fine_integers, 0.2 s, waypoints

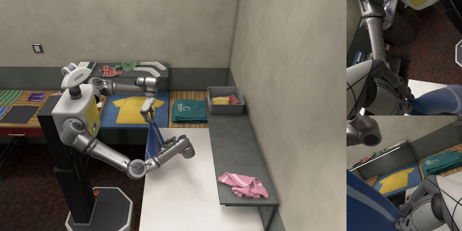R 556 19 247, -84 21 -50, 24 97 0, 0, tips 17 40 135, 25 53 135, 5 53 136, -11 51 132. L 486 -1 467, 36 -13 -92, 63 76 14, 0, tips 17 -44 134, 28 -57 136, 5 -57 135, -11 -54 129. Base. Camera 633 -1286 1485, -1 80 -61, 100 1 0
55610,1859,24698,-2541,-20861,-1436,0,1673,4013,13517,2540,5315,13543,501,5328,13631,-1127,5146,13157,48641,-90,46716,9712,25703,87,0,1742,-4384,13422,2770,-5744,13627,510,-5713,13504,-1133,-5375,12915,0,0,0

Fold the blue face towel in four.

55636,2007,25049,-2648,-20865,-1488,0,2151,7501,11910,1965,3397,12619,542,4179,12983,-1128,5189,13121,48640,-78,46729,9649,25706,62,0,2126,-7491,11835,2064,-3701,12627,537,-4771,13023,-1133,-5359,12906,-43,-25,2
